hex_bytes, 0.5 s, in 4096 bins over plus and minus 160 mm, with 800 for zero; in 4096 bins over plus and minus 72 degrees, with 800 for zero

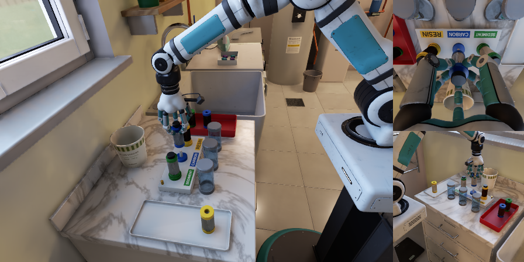R -110 468 670, 0 100 0, -91 0 -42, 32, tips 0 -25 145, 24 -7 146, 15 19 146, -14 19 145, -22 -7 146. Base. Camera 650, -5 59 81, 100 8 0

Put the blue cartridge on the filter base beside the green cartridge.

80D80284C800800800E3E8008008007FF7F37F3800800800800800800800800800800800800
